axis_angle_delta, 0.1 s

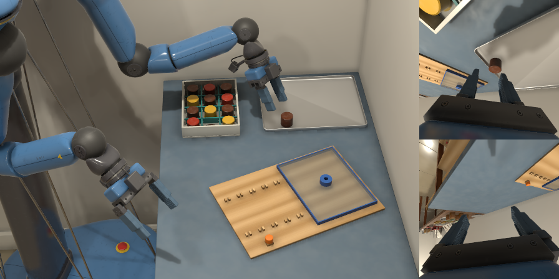R 405 -289 187, 72 -26 -64, 35 94 0, 94. L 579 282 83, 44 -24 -86, 45 89 -2, 45. Base. Camera 798 -1248 1358, -20 71 -68, 97 23 -4

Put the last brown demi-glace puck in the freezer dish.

right position: 0.0 0.0 0.0
left position: 2.9 0.3 -1.1; rotation: 0.05 -0.50 -0.86 4.1
base: 0.0 0.0 0.0
